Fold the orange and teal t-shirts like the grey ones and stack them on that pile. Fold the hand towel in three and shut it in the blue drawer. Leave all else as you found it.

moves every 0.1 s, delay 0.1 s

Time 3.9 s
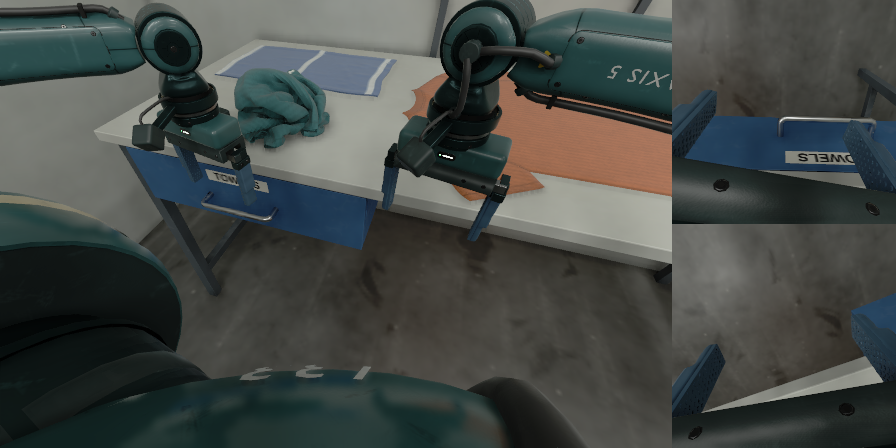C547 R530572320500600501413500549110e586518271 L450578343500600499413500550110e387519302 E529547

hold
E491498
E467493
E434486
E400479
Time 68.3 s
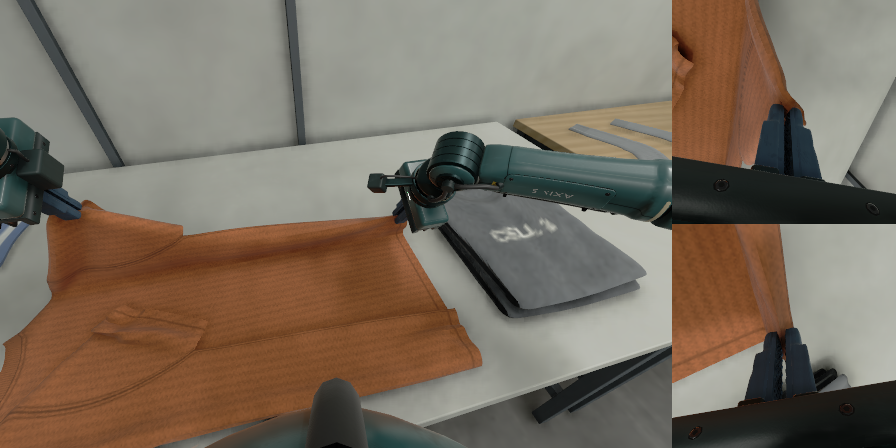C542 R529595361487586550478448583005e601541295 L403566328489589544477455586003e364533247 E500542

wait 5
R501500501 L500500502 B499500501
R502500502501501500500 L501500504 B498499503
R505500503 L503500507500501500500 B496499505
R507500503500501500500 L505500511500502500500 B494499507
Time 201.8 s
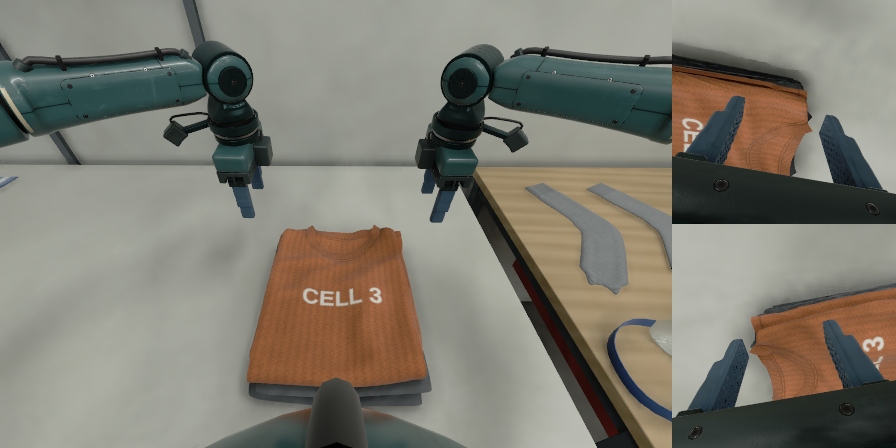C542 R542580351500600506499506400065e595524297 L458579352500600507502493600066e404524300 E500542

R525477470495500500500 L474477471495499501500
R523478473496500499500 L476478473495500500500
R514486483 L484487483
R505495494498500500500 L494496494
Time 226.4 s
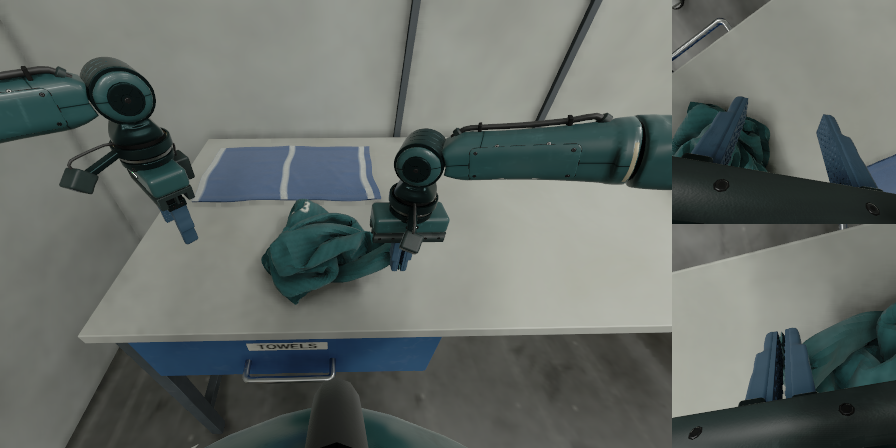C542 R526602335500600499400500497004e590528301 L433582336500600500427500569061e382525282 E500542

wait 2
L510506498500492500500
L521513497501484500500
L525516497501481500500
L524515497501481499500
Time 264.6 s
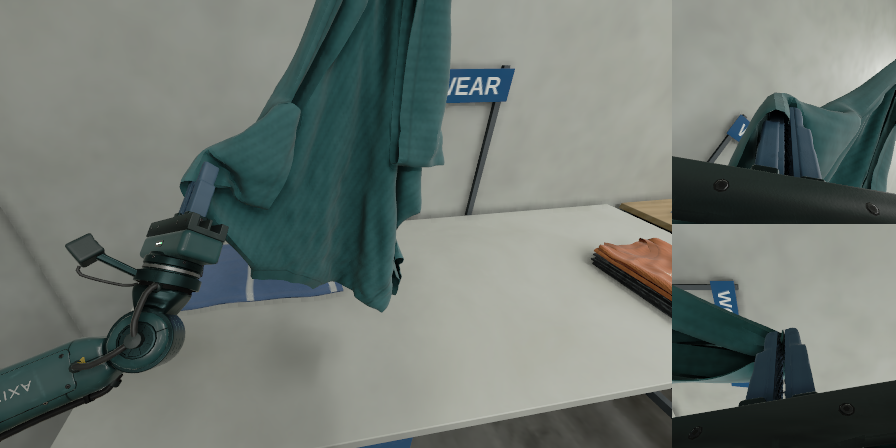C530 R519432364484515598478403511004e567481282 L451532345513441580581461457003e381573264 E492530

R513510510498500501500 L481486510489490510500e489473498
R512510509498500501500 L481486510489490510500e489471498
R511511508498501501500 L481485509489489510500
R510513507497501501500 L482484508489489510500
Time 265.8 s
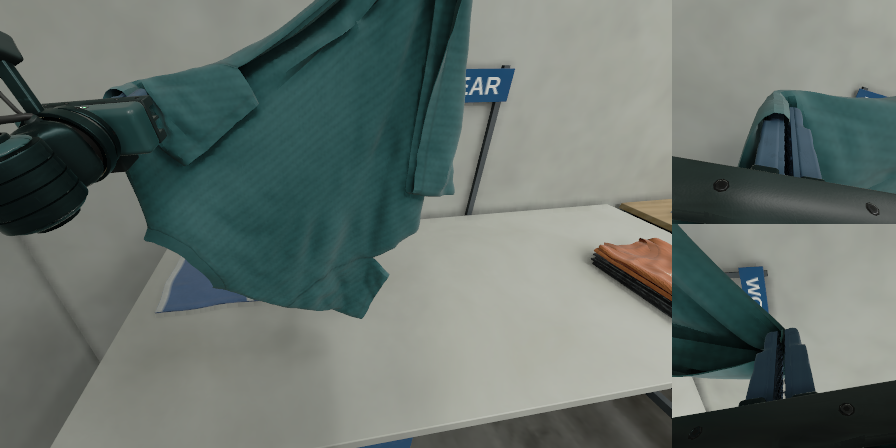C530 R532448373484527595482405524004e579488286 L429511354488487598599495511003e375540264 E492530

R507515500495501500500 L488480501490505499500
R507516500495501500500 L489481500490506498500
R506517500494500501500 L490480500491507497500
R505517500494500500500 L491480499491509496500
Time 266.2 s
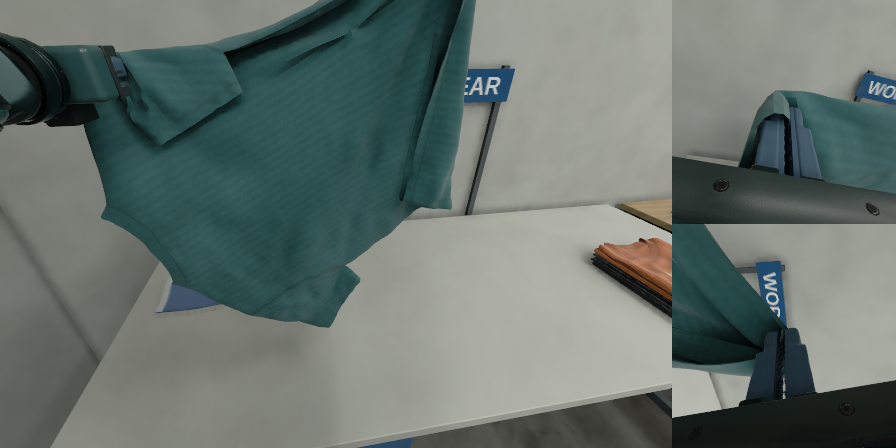C530 R536455373485534593482407531004e582490287 L424503354494501600600496506003e373534261 E492530

R505517499494501500500 L491479498491510496500
R504517498494501500500e506502499 L492480498491510496500
R503517498494501500500e505502499 L493479498491510495500
R503517499494501500500e505504499 L495480498490510495500
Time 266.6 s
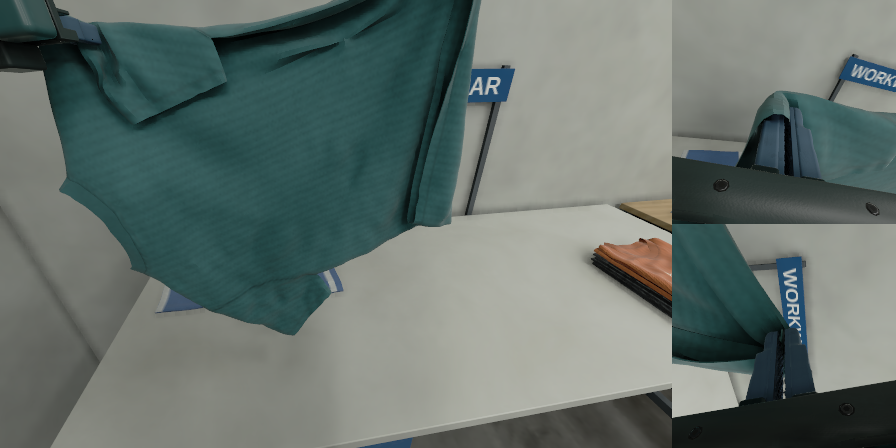C530 R537462373485542590483410539004e585492287 L421494354509513599599489493003e372529257 E492530

R502518499494500500500 L495479498490509495500
R502517498494500500500 L496480498491509496500
R502510498 L498487498495506498500
hold
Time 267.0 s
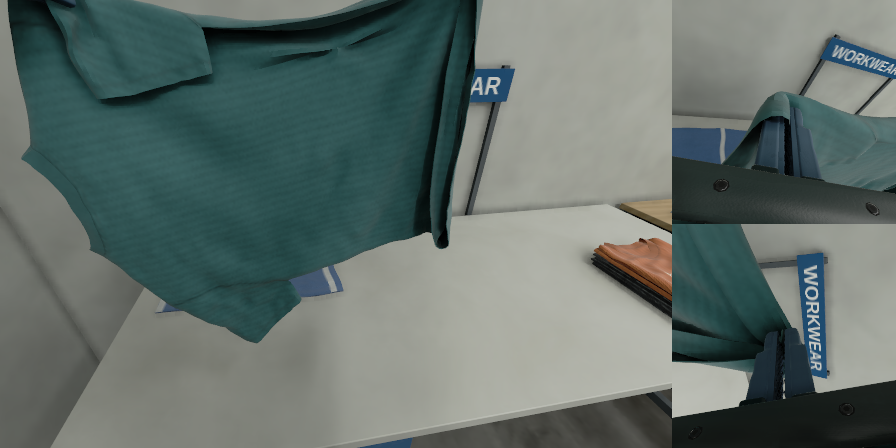C530 R538470372486549586483413547004e587494288 L418485353524525594596480481003e375523259 E492530

hold
hold
R500500500
hold
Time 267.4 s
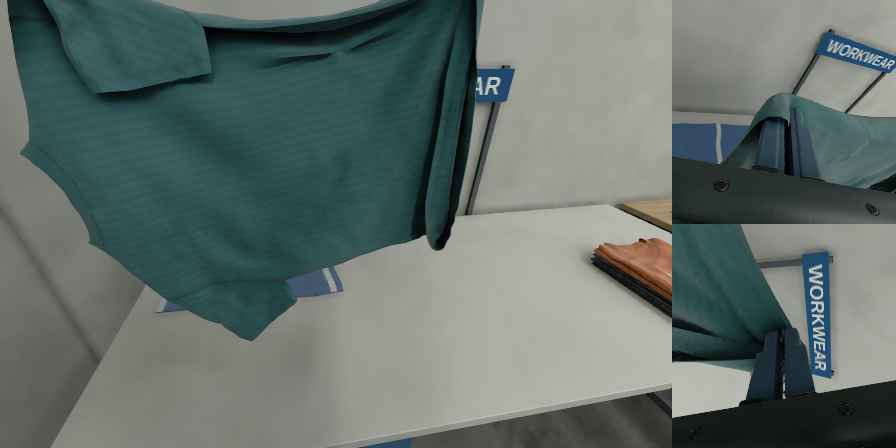C530 R539471372486550585483414548004e587494288 L418484353526526593596479479003e375523260 E492530

hold
hold
hold
hold
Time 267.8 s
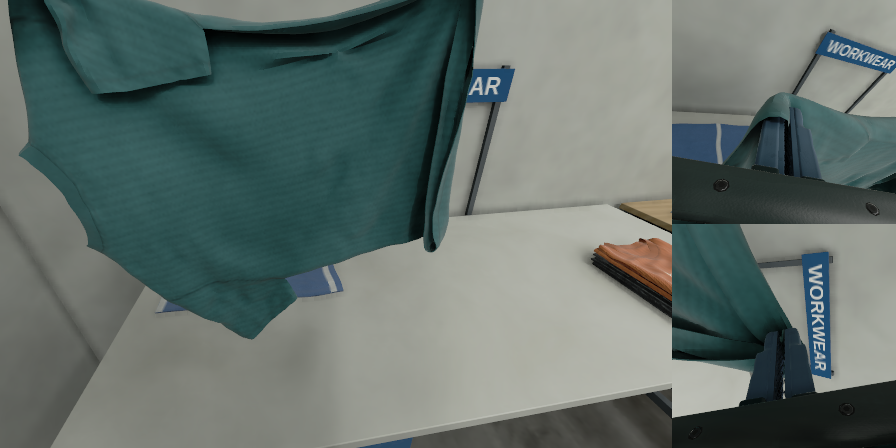C530 R539471372486550585483414548004e587494288 L418484353526526593596479479003e375523260 E492530

hold
hold
hold
hold
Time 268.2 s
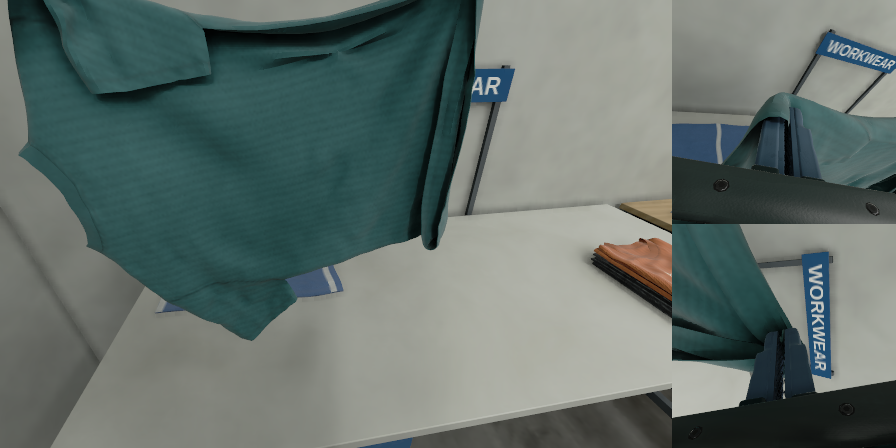C530 R539471372486550585483414548004e587494288 L418484353526526593596479479003e375523260 E492530

hold
E504496
E517482
E531468
E534466
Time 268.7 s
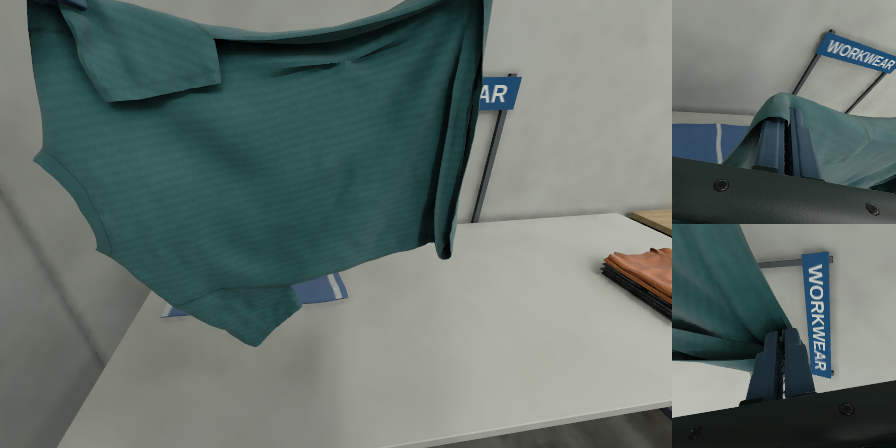C528 R544472370489550586485414548004e589495284 L423485355529526592595479476003e376524264 E494528

hold
hold
hold
hold
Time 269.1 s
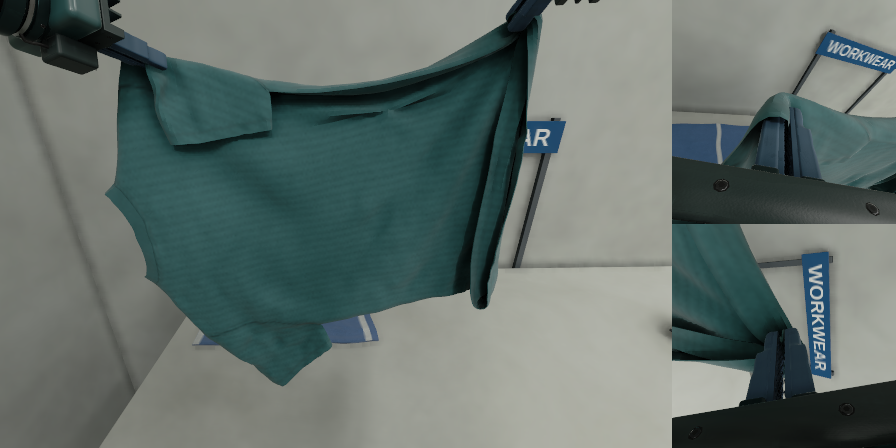C522 R558474364497550587490414549004e595497274 L436487361538526589592479466003e381526275 E500522

hold
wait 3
R500501499500494500500 L499500498
R500502499500488500500 L499501497
R502503498500485500500 L500501496
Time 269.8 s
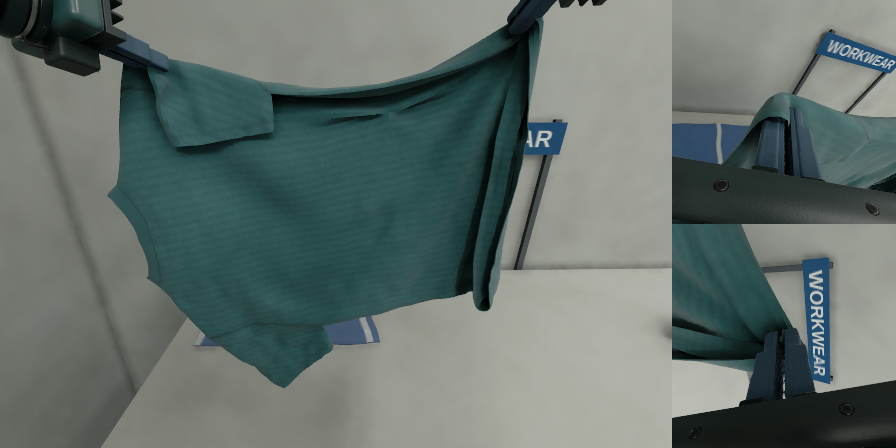C522 R559475364493550586487414549004e596498274 L437487361538526589592479466003e381526275 E500522

R501503498500485500500 L500501497
R500503498500485500500 L499502497
R500503498500485500500 L498502497
R501502497500485500500 L499501497
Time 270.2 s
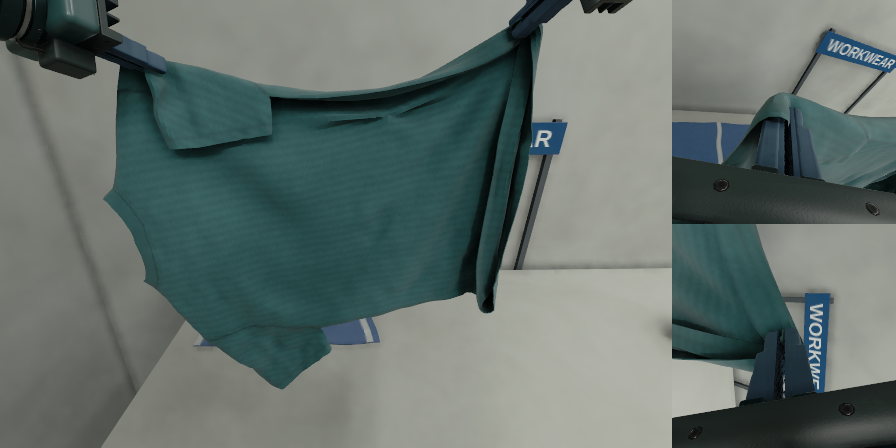C522 R559476363474550583476414545004e600503275 L436488360538526589592480466003e380527274 E500522

R501503497500486500500 L500501496
R501503497500486500500 L499501496
R501503497500485500500e502505502 L499501497
R501503497500485500500 L499502497
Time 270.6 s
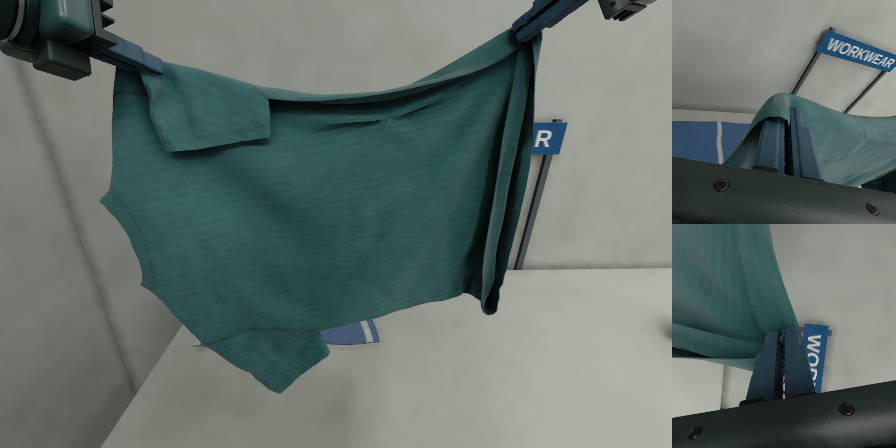C522 R559477362456550575467414538004e602507276 L436488358538526589592480466003e379528273 E500522

R501503497500485500500 L499502497
R501503497500485500500 L499501497
R501503496500485500500 L499502497
R501503496500485500500 L499502497
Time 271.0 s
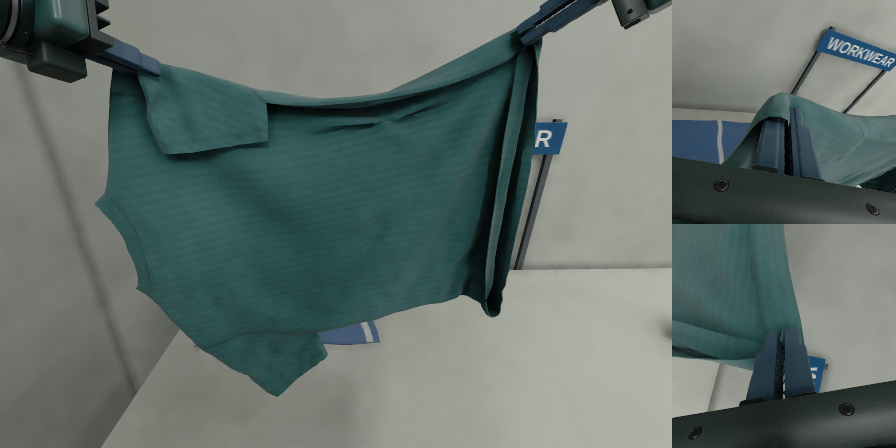C522 R560479361441550563460414530004e602508278 L436489357538526589592480466003e378528273 E500522

R501503496500485500500 L499501496
R501503496500485500500 L499501496
R502503496500485500500 L499502497
R502503496500486499500 L499502497
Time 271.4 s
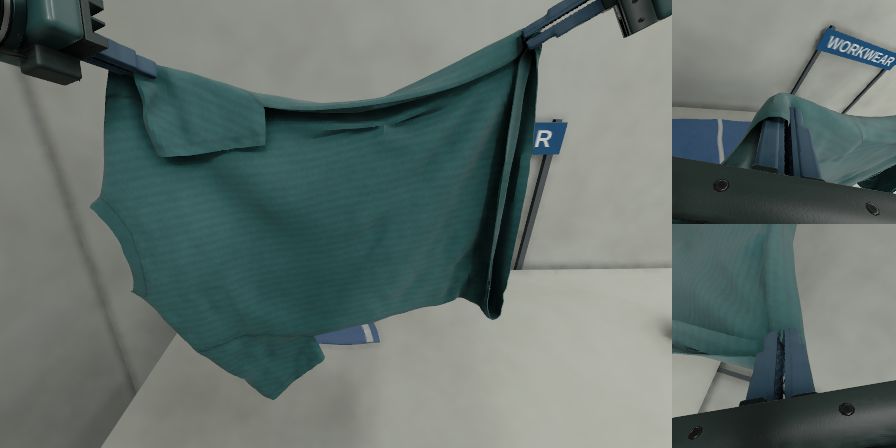C522 R560480359428550548454413520004e598509282 L435490355538526589592480466003e377529271 E500522

R503503497500486499500 L499501497
R502502496500486500500 L500501497
R500502496500490500500 L499501497
R500502497 L499501498
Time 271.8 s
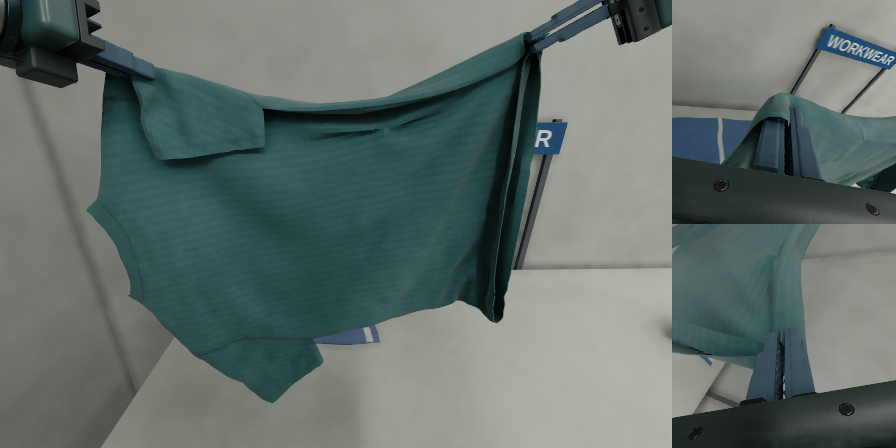C522 R561481357419549532451413510004e586503286 L435491354538526588592480466003e377529271 E500522

hold
R502500500500500500500
hold
hold
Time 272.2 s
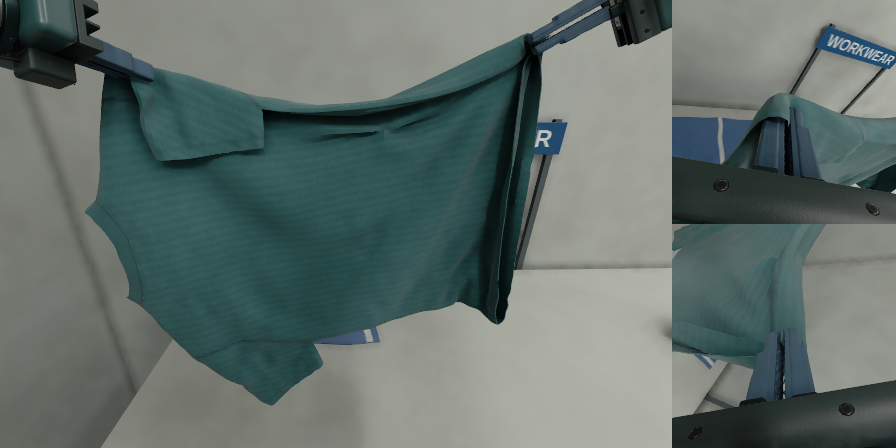C522 R561482357419550531451414510004e582501286 L435491354538526588592480466003e376529270 E500522

hold
hold
hold
R500500500
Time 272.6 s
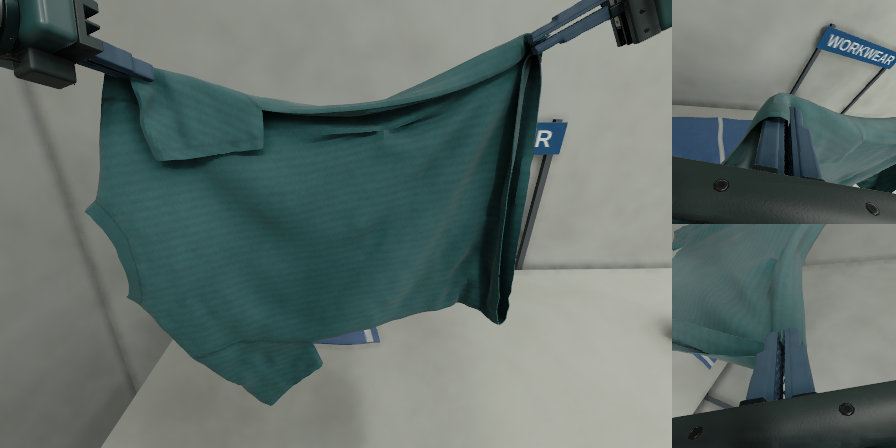C522 R561482357419550531451414510004e581501286 L435491354538526588592480466003e376529270 E500522

hold
hold
hold
hold
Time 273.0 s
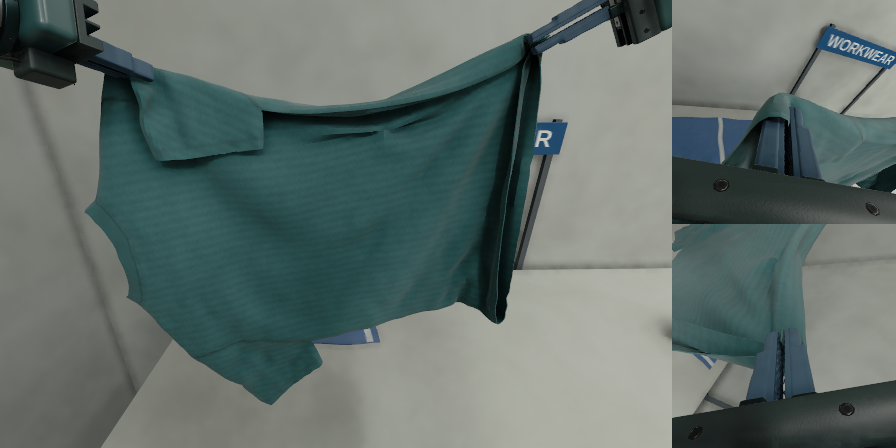C522 R561482357419550531451414510004e581500286 L435491354538526588592480466003e376529270 E500522

hold
hold
hold
hold
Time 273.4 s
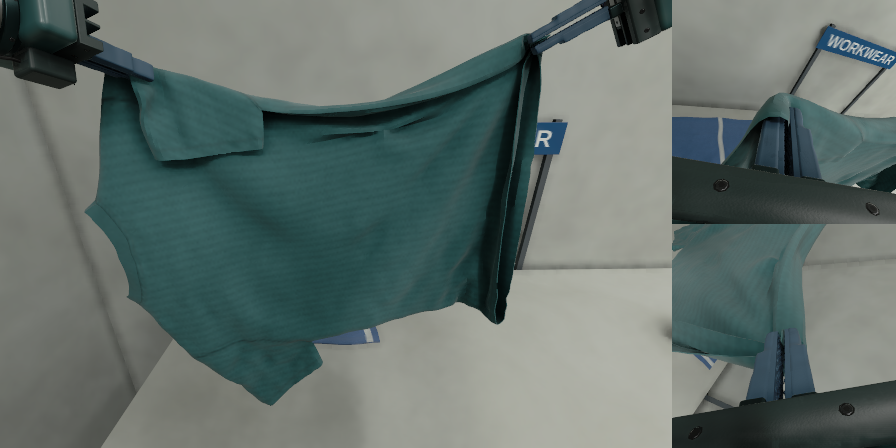C522 R561482357419550531451414510004e581500286 L435491354538526588592480466003e376529270 E500522

hold
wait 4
B500498500
B500495500
B501492500
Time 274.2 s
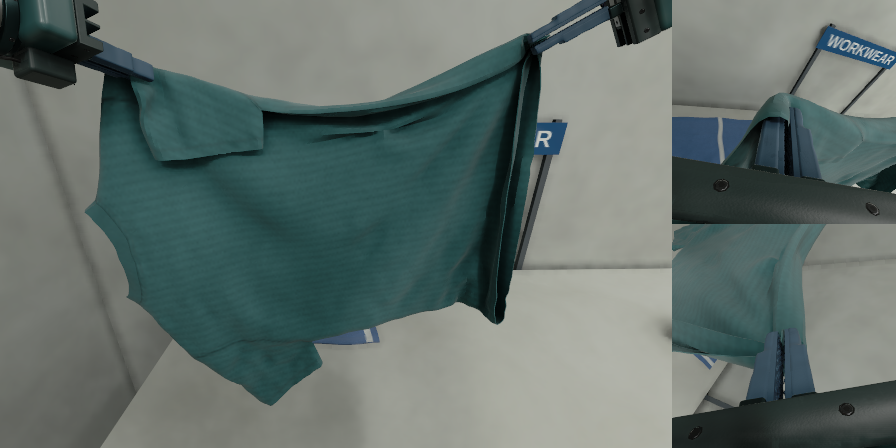C522 R561482357419550531450414510004e581500286 L435491354538526588592479466003e376529270 E500522

B501490500
B501488500
B501486500
B501484501
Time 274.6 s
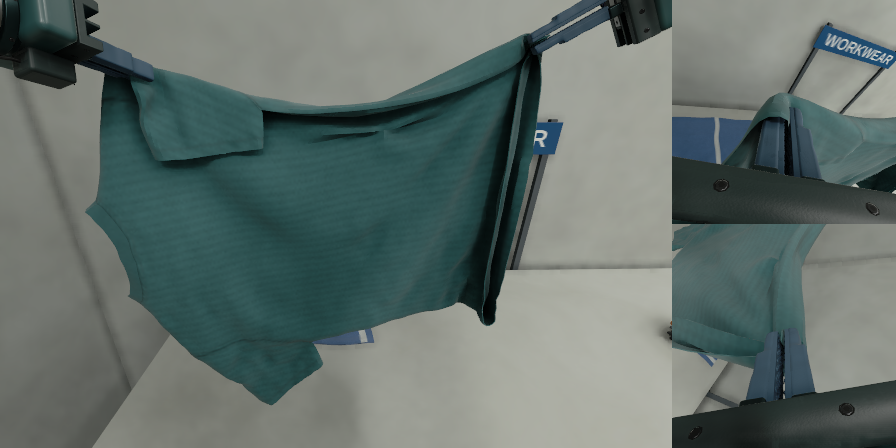C522 R561482357419550531450414510004e581500286 L435491354538526588592480466003e376529270 E500522

B501482501
B502479500
B502477500
B502475500
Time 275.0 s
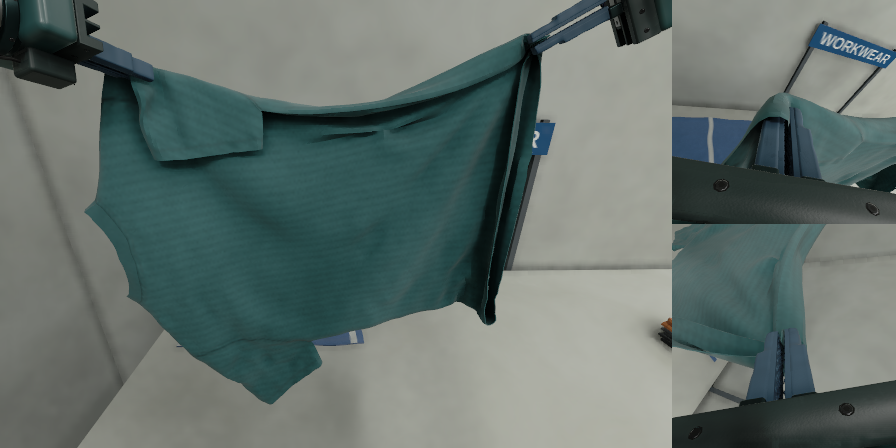C522 R561482357419550531450414510004e580501286 L435491354538526588592480466003e375529270 E500522

B502473501
B502471501
B502470501
B503469500
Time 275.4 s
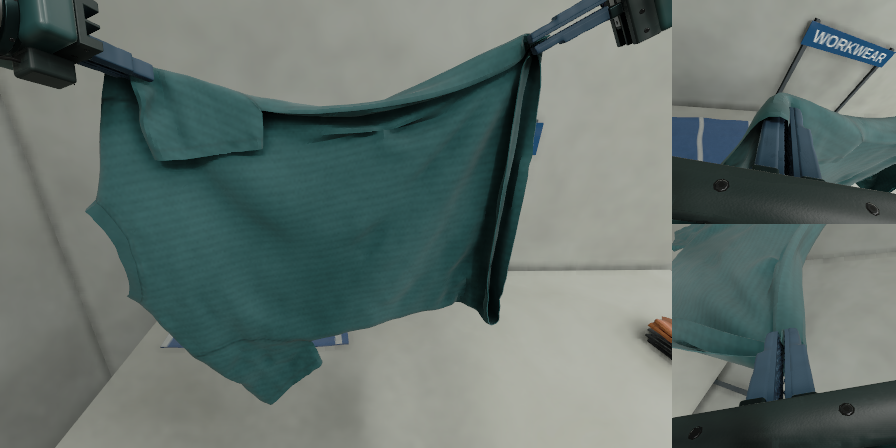C522 R561482357419550531450414510004e580500286 L435491354538526588592480466003e375529270 E500522

B503467500
B503465500
B503464501
B503463501
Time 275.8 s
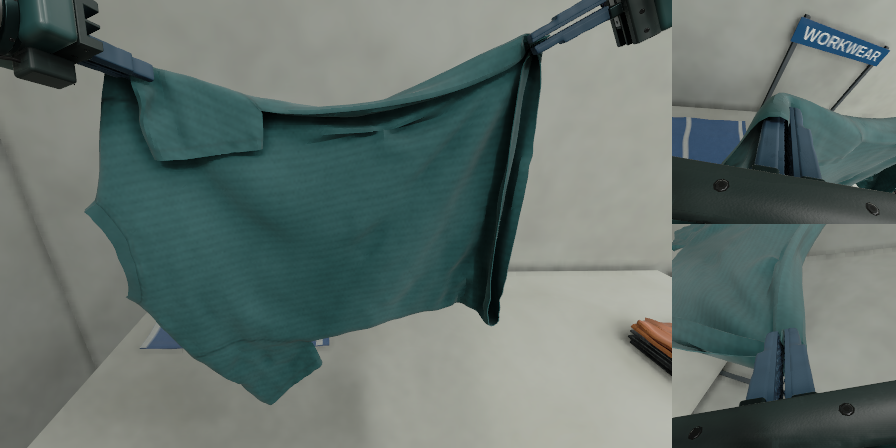C522 R561482357419550531450414510004e580500286 L435491354538526588592480466003e374529270 E500522

B502462501
B503461500
B503461500
B503460501
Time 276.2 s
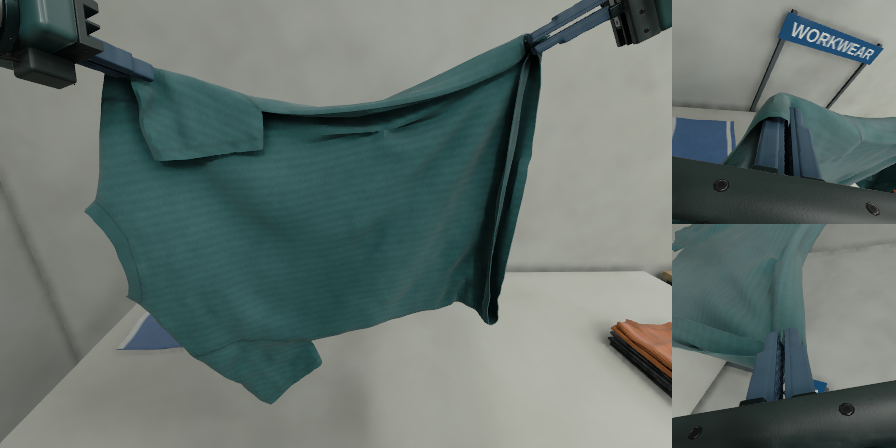C522 R561482357419550531450414510004e579501286 L435491354538526589592480466003e374529270 E500522

B503460501
B503460501
B503459501
B503459501
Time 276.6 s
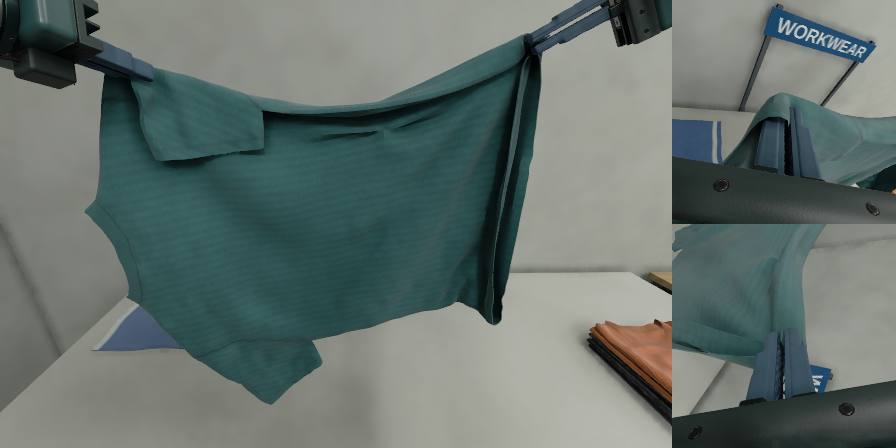C522 R561482357419550531450414510004e579500286 L435491354538526588592480466003e374529270 E500522

B503460500
B503460500
B503460501
B503461501
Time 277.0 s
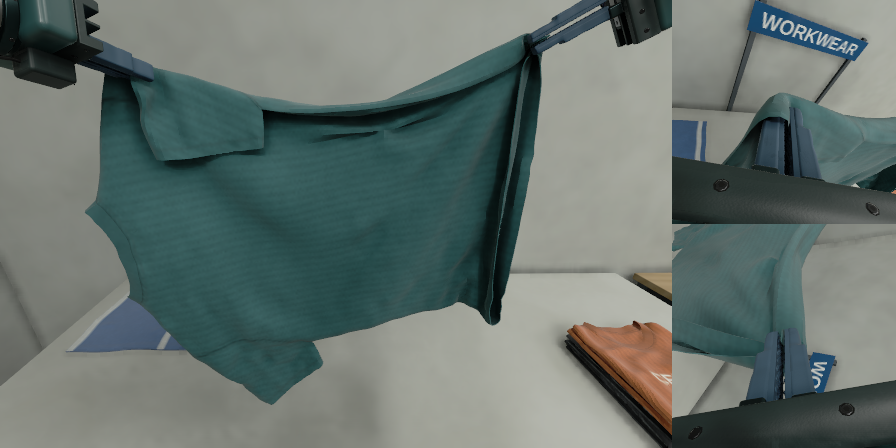C522 R561482357419550531450414510004e579500286 L435491354538526588592480466003e374529270 E500522

B503462500
B503463500
B503464501
B503465501
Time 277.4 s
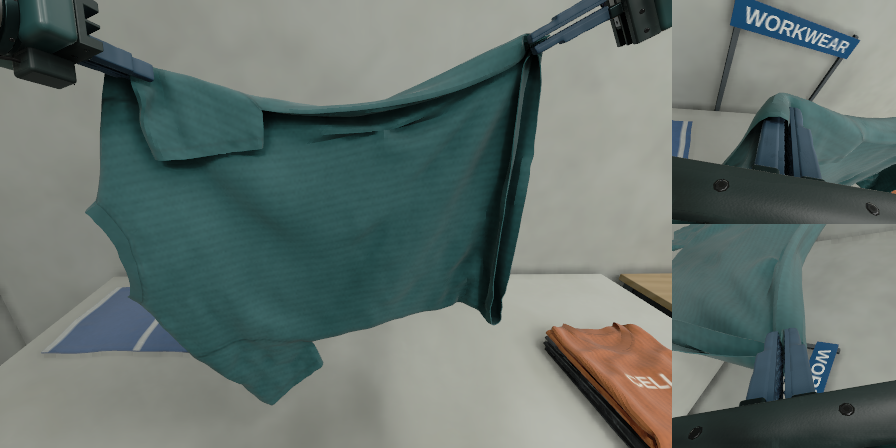C522 R561482357419550531451414510004e579500286 L435491354538526588592480466003e374529270 E500522

B503466501
B503468500
B502469500
B502471500
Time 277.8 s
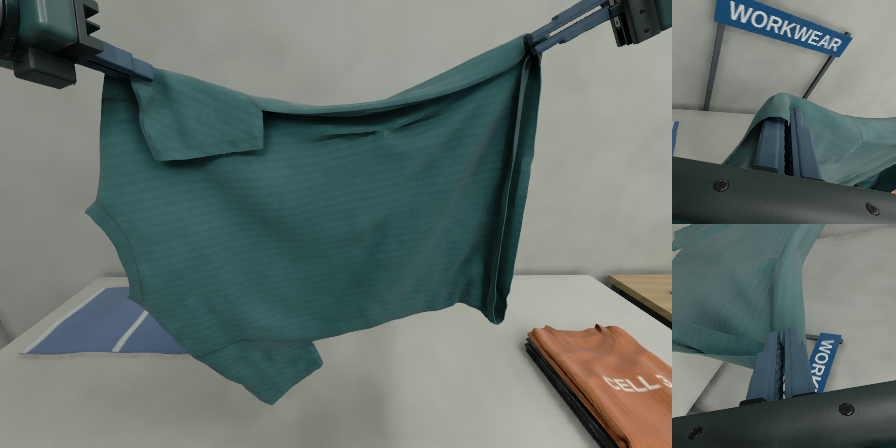C522 R561482357419550531451414510004e580500286 L435491354538526588592480466003e375529270 E500522

B502473501
B502475501
B502476501
B502478500
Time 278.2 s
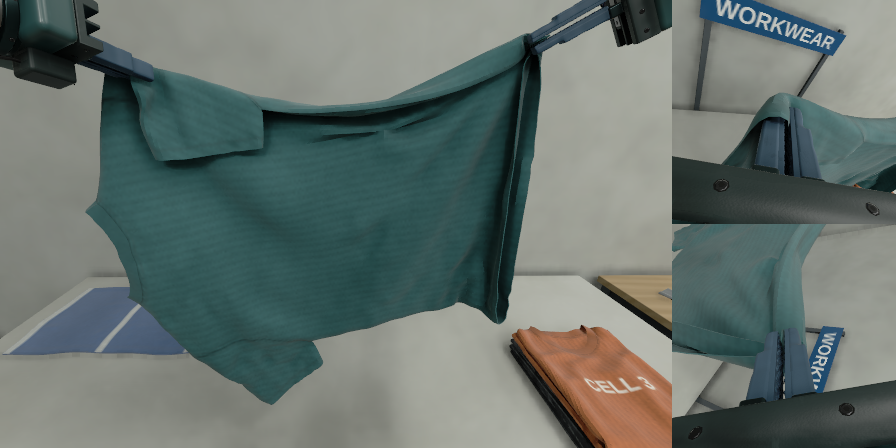C522 R561482357419550531451414510004e580500286 L435491354538526588592480466003e375529270 E500522

B502481500
B501483500
B501485500
B501488500
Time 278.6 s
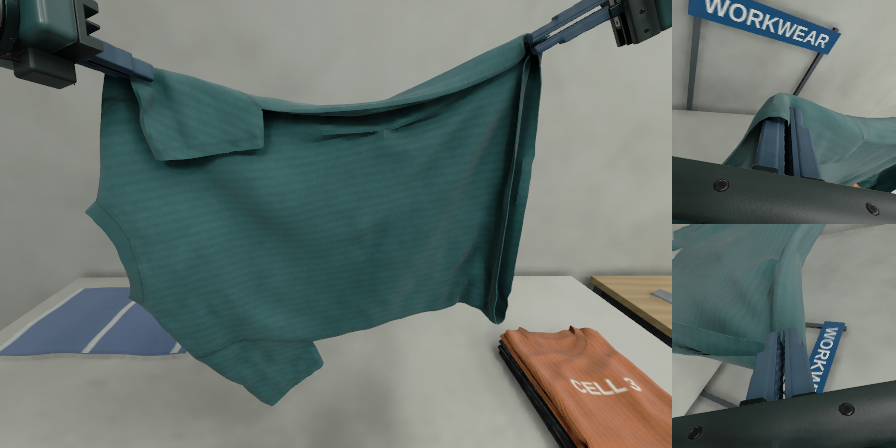C522 R561482357419550531451414510004e581500286 L435491354538526588592480466003e375529270 E500522

B501490500
L499500500 B500492500
B500494501
hold
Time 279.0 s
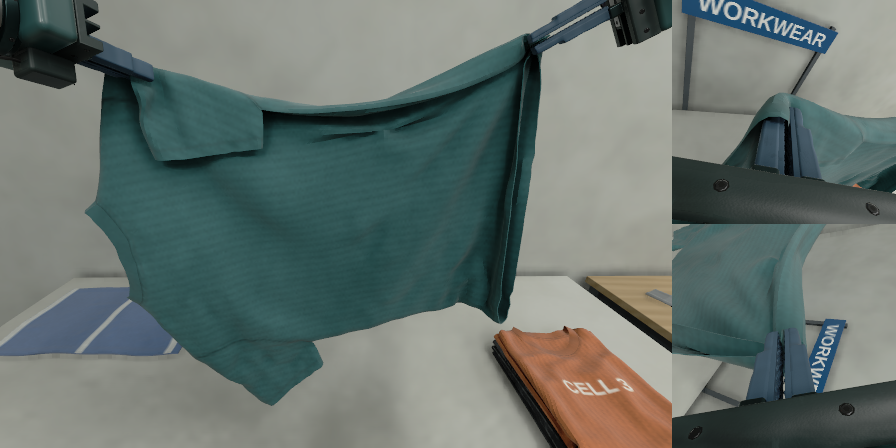C522 R561482357419550531451414510004e581500286 L435491354538526588592480466003e376529270 E500522

hold
hold
hold
hold
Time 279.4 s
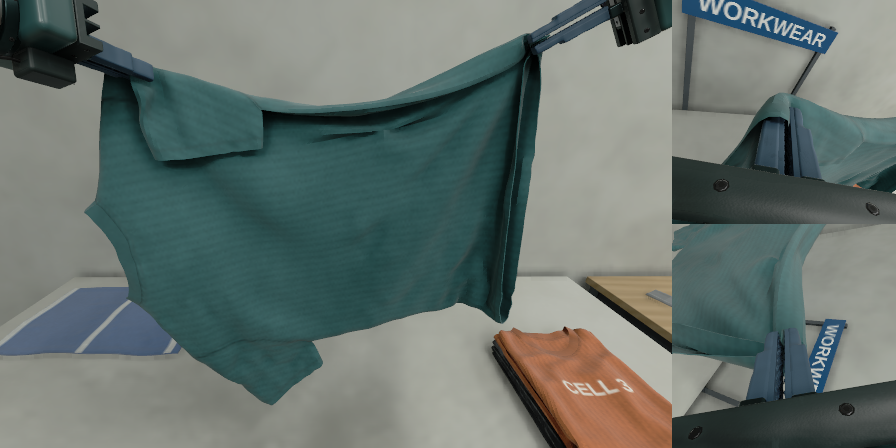C522 R561482357419550531450414510004e581500286 L435491354538526588592480466003e376529270 E500522

hold
hold
hold
hold
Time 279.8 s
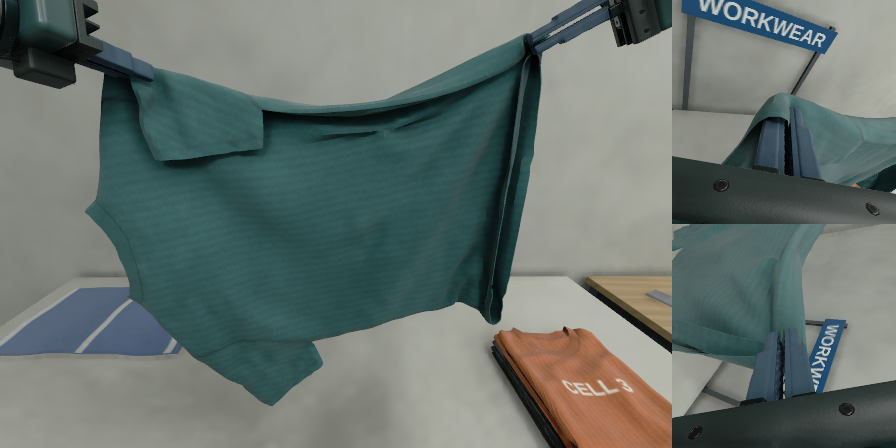C522 R561482357419550531451414510004e581500286 L435491354538526588592480466003e376529270 E500522

hold
hold
hold
hold
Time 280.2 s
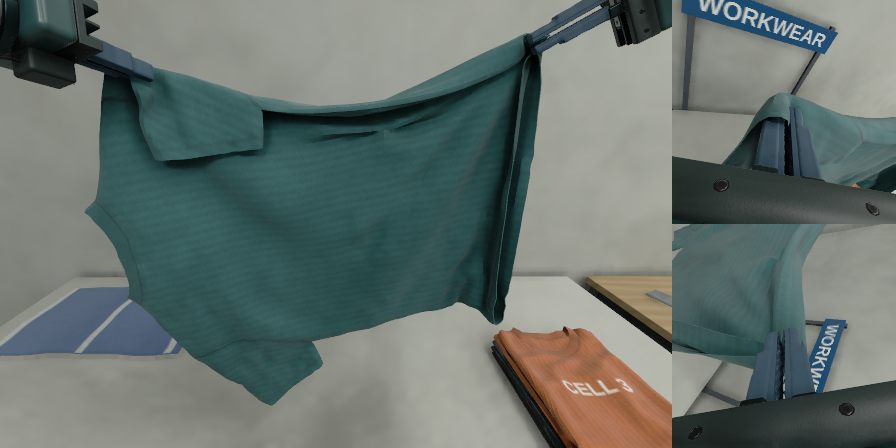C522 R561482357419550531451414510004e581500286 L435491354538526588592480466003e376529270 E500522

hold
hold
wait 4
R501500496 L500500495499500500500
R501500489 L500500490
